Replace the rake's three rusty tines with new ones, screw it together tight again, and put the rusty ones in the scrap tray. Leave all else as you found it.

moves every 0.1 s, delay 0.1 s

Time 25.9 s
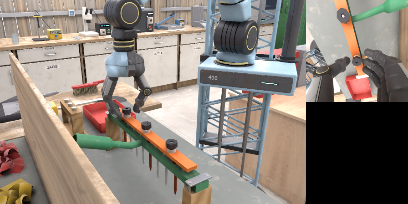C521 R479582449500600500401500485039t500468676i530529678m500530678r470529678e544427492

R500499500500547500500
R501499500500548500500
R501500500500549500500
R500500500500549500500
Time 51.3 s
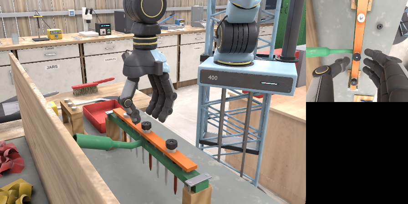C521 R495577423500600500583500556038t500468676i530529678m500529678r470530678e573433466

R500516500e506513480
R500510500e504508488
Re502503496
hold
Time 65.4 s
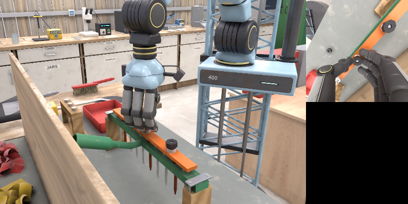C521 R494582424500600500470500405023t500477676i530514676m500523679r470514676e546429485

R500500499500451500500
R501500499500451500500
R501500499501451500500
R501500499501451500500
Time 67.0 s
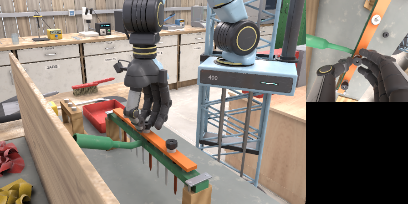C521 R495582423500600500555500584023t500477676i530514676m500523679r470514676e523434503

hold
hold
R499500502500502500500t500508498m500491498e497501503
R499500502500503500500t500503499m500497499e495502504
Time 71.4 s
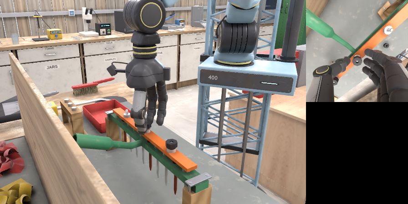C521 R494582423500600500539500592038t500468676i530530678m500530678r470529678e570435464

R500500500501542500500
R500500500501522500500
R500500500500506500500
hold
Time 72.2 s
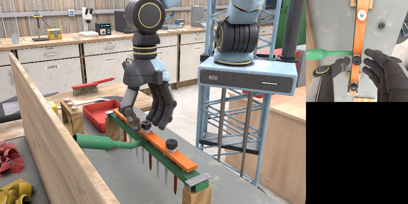C521 R495582423500600500582500557037t500469676i530529678m500529678r470528678e576438458

R500500499500496500500t500511500i500489500m500489500r500489500e505504495
R501500500500496500500t500502499i500500499m500499499r500499499
R500500500500495500500t500504498i500501499m500497498r500500499
R500501500500487500500t500508496i500500499m500494497r500500499
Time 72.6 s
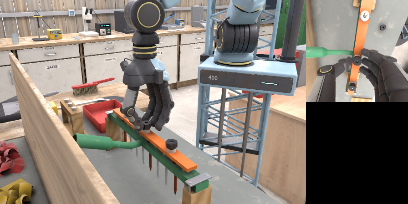C521 R494582423500600500579500561025t500476677i530519678m500524679r470519678e578439457

R500500500500476500500t500509496i500498499r500498499e488492512
R500500501500463500500t500510497i500496499m500491498r500495499
R500499501500454500500r500496499
R501499501500449500500
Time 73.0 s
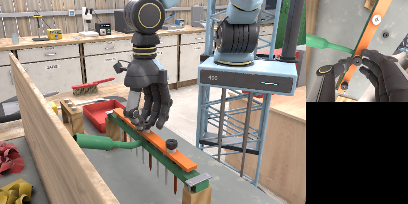C521 R494582423500600500555500583023t500477675i530519677m500523678r470519677e573437460

R501499501500448500500i500498500
R500499501500449500500t500510497m500491497r500499500
R500499501500450500500
R500499501500451500500i500499500m500490497r500499500
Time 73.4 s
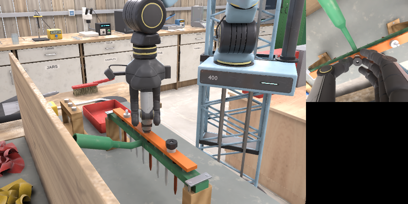C521 R494582423500600501484499599022t500478675i530516676m500523678r470516676e566433467

R500499501499451500500r500499500
R499500501499451500500i500499500r500499500
R499499501500451500500m500489497r500499500
R499499501500451500500
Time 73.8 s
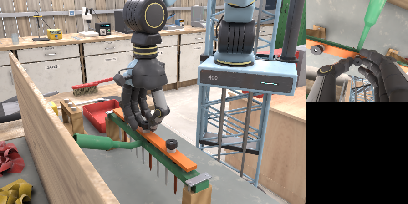C521 R495582423500600500423500564022t500478675i530516676m500524678r470515676e560431473

R499500500500451500500i500499500r500499500
R498499500500451500500
R498499500500451500500
R498500500499451500500
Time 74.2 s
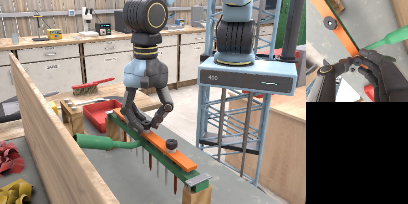C521 R495582423500600501400500498022t500478675i530515676m500523679r470514676e555430478

R499500500499451500500
R499499499500451500500
R498499499500451500500
R499500499500451500500
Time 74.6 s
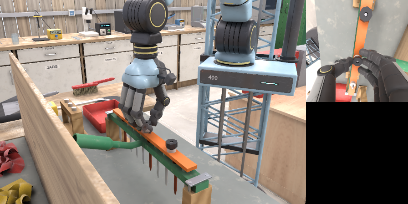C521 R495582423500600500426500433022t500478676i530514676m500523679r470514676e550429482

R499500499500451500500
R499500499500451500500
R499500499500451500500
R499500499500451500500
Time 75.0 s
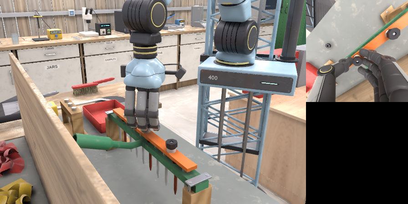C521 R494582423500600500488500401022t500478676i530514676m500523679r470514676e545429486

R500500499500451500500
R500500499500451500500
R500500499500451500500
R500500499500451500500
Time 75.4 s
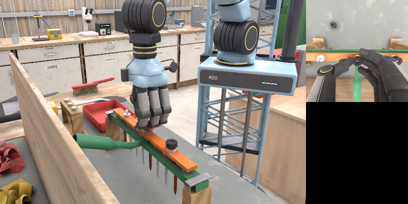C521 R494582423500600500556500417022t500478676i530514676m500523679r470514676e540429490

R500500499500451500500
R501500499500451500500
R501500499501451500500
R501500500501451500500
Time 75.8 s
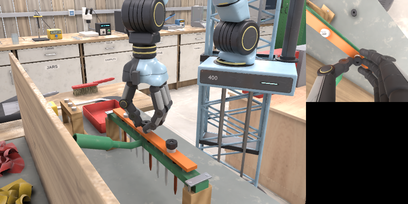C521 R494582423500600500596500474022t500478676i530514676m500523679r470514676e534430495

R501500500500452500500
R501500500500452500500
R501500500500451500500
R501500501500450500500
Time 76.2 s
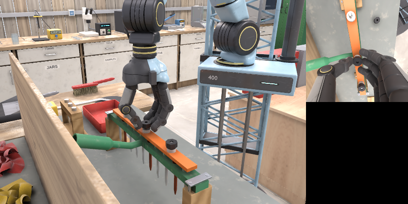C521 R494582423500600500590500543022t500478676i530514676m500523679r470514676e529432499

R500500501500449499500
R500500501501460500500
R500500501500480500500
hold
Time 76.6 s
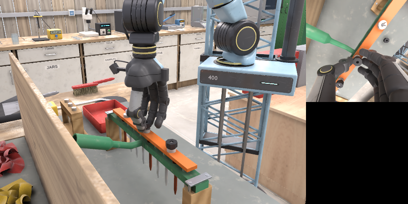C521 R494582423500600500543500590022t500478676i530514676m500523679r470514676e522434504

hold
R500500501500502500500t500508498m500491498e496502503
R500500501500504500500t500503499m500497499e494503504
R500500501500504500500t500499500m500501500e494503504
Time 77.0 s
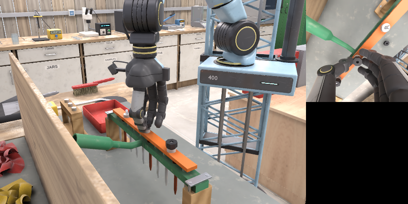C521 R494582423500600500539500592022t500478676i530514676m500523679r470514676e521434505

R500500501500506500500i500501500r500501500e496502503
R500500501500514500500t500499500i500502500m500501500r500502500
R500500501500525500500m500501500e511495491
R500500500500536500500t500498500i500504500m500503500r500504500
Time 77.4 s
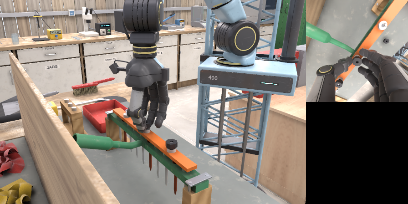C521 R494582423500600500549500587026t500475676i530515676m500525679r470515676e519435506

R500500500500545500500t500494500i500509501m500506500r500510501
R500500501500549500500t500491499i500511501m500506499r500512501
R500499500500549500500t500494499i500509501m500503499r500510501
R500499500500549500500t500498500i500506501
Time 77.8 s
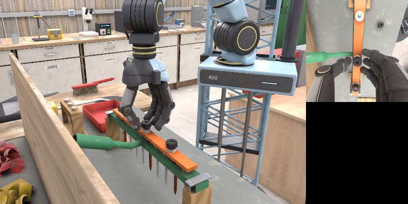C521 R494582423500600500590500543036t500470676i530523677m500530679r470523677e526432501

R500500500500549500500m500499500r500503501
R500500500500549500500
R500499500500549500500
R500500500500549500500
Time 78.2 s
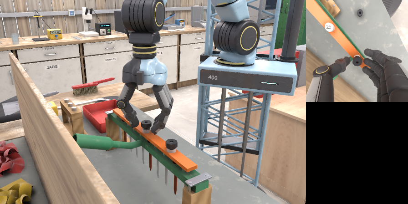C521 R494582423500600500596500473039t500468676i530529678m500530678r470529678e533431496

R500500500500549500500
R500500500500549500500
R500499500500548500500
R500500500500548500500
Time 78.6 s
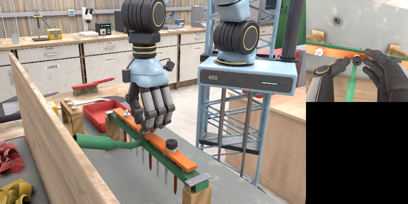C521 R494582423500600500555500417038t500468676i530529678m500530678r470530678e538430492

R500500500500549500500
R501500500500549500500
R501499500500549500500
R500500500500549500500
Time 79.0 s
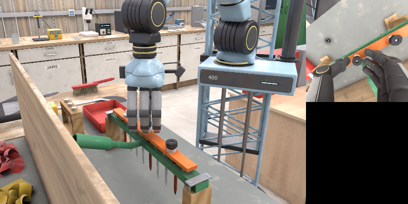C521 R494582423500600500487500401038t500468676i530529678m500530678r470530678e543429488

R500500500500549500500
R500500500500549500500
R500500500500549500500
R500500500500549500500
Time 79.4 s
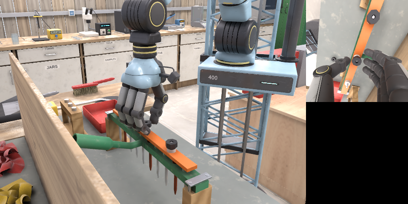C521 R494581423500600500425500434038t500468676i530529678m500530678r470530678e549429483

R500500500500549500500
R500500500500549500500
R501500500500549500500
R501500500500549500500
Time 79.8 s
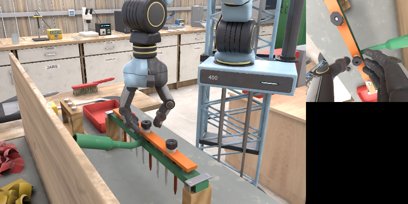C521 R494582423500600500400500500038t500468676i530529678m500530678r470530678e553430479

R500500500500549500500
R500500500500549500500
R500500500500548500500
R500500500500548500500
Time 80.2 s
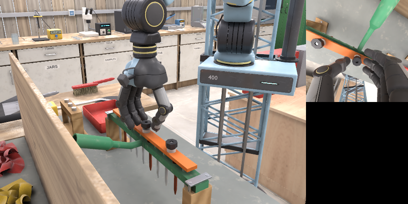C521 R494582423500600500424500566038t500468676i530529678m500530678r470530678e559431474

R500500500500549500500
R500500500500549500500
R500500500501549500500
R500500500501550500500
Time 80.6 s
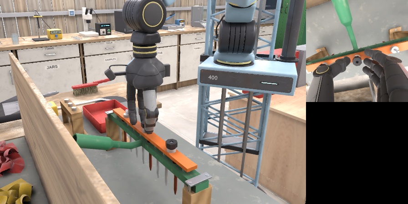C521 R494581423500600500486500599038t500468676i530529678m500530678r470530678e565432469

R500500499500550500500
R500500500500551500500
R500500500500551500500
R500500500500542500500
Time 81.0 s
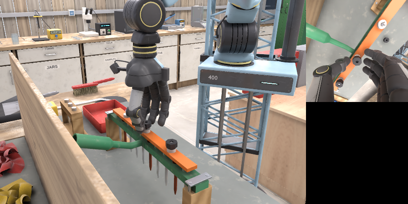C521 R494581423500600500556500583038t500468676i530529678m500530678r470530678e571435463

R500500500500522500500
hold
hold
hold
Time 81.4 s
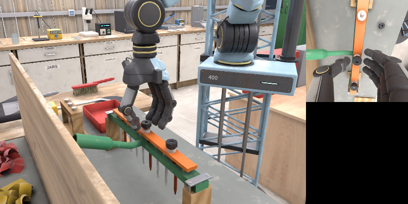C521 R494581423500600500583500556038t500468676i530529678m500530678r470530678e575438459

R501500500500498500500t500504500i500497500m500497500r500496500e503502497
R500500500500497500500t500507500i500493500m500493500r500493500e505504495
R500500500500497500500t500510500i500490500m500490500r500490500e505504495
R500500500500497500500t500511500i500490500m500489500r500493500e504503496
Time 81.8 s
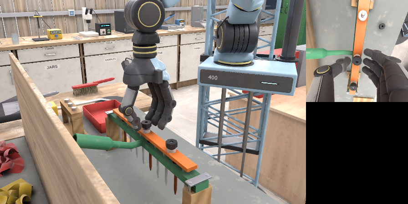C521 R494581423500600500582500558032t500471676i530526678m500527678r470526678e577438458

R500500501500496500500t500505498i500498499m500498499r500498499e502501498
R500500501500494500500t500510495i500498498m500495497r500497498
R500500501500486500500t500517492i500496497m500491496r500494497
R500500501500476500500t500517493i500495498r500493498e488492512
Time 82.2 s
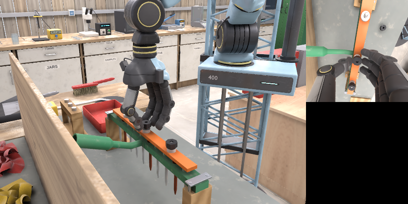C521 R494581423500600500578500563024t500476676i530519677m500523678r470520677e577439457

R501499501500463500500t500517493i500495498m500488496r500494498
R501499501500454500500i500496499r500496499
R501499501500449500500t500516494m500487496
R500499502500448500500
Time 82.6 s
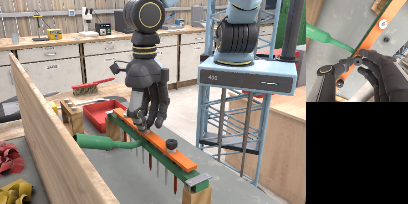C521 R494582423500600500540500592022t500478675i530513675m500524678r470513675e572436462

R500499502500448500500t500516494m500486496
R499499502499450501500r500499500
R499499502499450500500
R499499502500450500500m500485496
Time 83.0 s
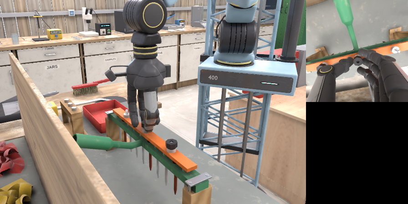C521 R495582423500600501468499595022t500479675i530512674m500524678r470512675e565433469

R498499501500451500500
R498499501499451500500t500516494
R498499501499450500500i500499500
R497499500500450500500
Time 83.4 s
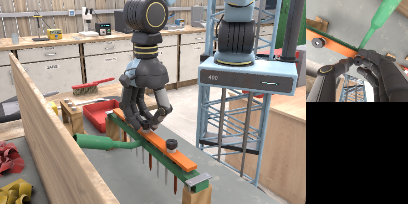C521 R495582423500600501414500550022t500479675i530512674m500524678r470511675e559431474

R497499500500451500500
R497499499499451500500
R497499499499450500500
R498499499500450500500m500485495
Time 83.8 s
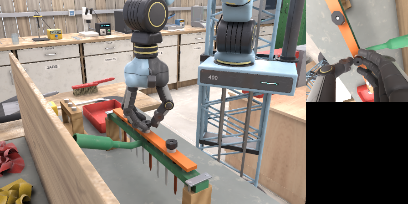C521 R495582424500600500402500482022t500479675i530511674m500524678r470511675e554430479

R498499498500450500500
R498499498500450500500
R499499498500451500500
R499499498500451500500
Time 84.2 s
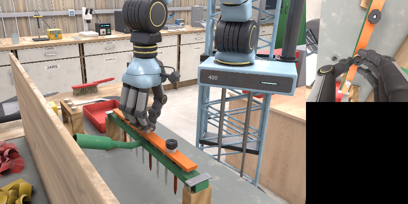C521 R495581424500600500438500421022t500479675i530511674m500524678r470511675e549429483

R499499498500450500500
R500499498500450500500
R500499497500450500500
R500499498500450500500
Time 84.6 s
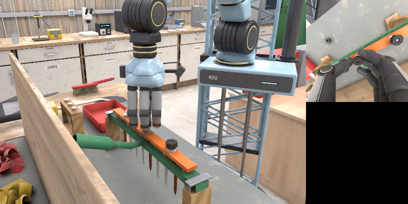C521 R494581424500600500505500400022t500479675i530511674m500524678r470511675e544429487

R501499498500450499500
R501499498500451500500
R501499499500451500500
R502499499500450500500
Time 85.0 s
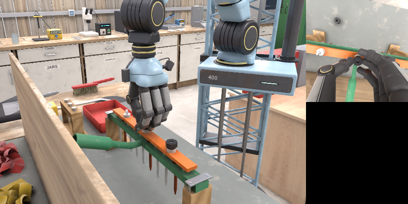C521 R494581423500600500569500427022t500479675i530511674m500524678r470511675e539429491

R502499499500450500500
R502499500500450500500
R502499500500450500500
R502499500501450500500m500483494r500499500
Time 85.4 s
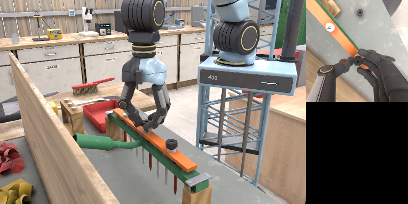C521 R494581423500600500600500490021t500479675i530511674m500524679r470511675e533430496

R502499501501451500500
R502499501500451500500
R501499501500450500500
R501499502500450500500
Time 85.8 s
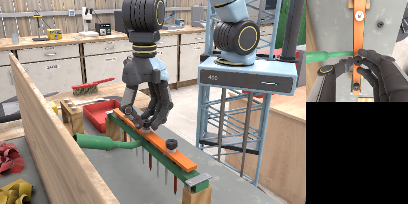C521 R494581423500600500582500558021t500479675i530511674m500524679r470510675e527432500

R501499502500460500500
R500499502500478500500
hold
hold
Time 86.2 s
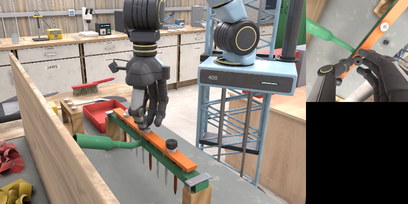C521 R494581423500600500540500592021t500479675i530511674m500524679r470510675e523433504

R500491502e496501509
R501483502501503499500t500514496i500500501m500484495r500501501e495500516
R503477502500514500500t500512496i500501501m500485495e500497518
R508477501500526500500t500509497m500485496r500502501e513491511
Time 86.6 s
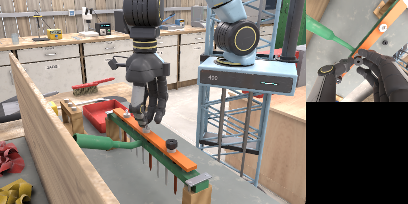C521 R494577423500600500540500592021t500481675i530511675m500525679r470510675e521433507

R516481501500538500500t500508497i500501500m500484495
R523487501500544500500t500507498i500502501m500483495
R526493501500546500500
R525496501500545499500r500501501
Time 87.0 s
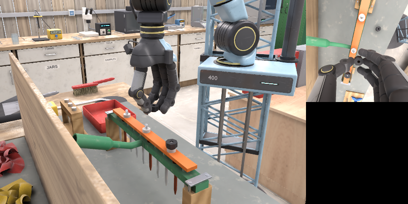C521 R500569424500600500579500561022t500481675i530512675m500526679r470512676e531428509

R525498502500544499500r500501500
R524500502500543500500m500485495r500501500
R524501502500542500500
R523505501500541500500
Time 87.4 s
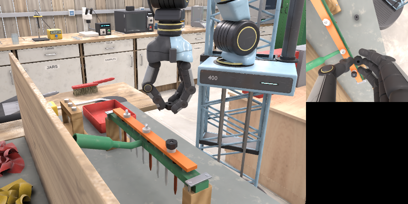C521 R511569424500600500600500501022t500480676i530513676m500525679r470513676e543424506

R521509501500541499500t500507497
R519512501500540499500
R516515501500540500500t500509497i500499500m500484495r500499500
R514517501500541500500
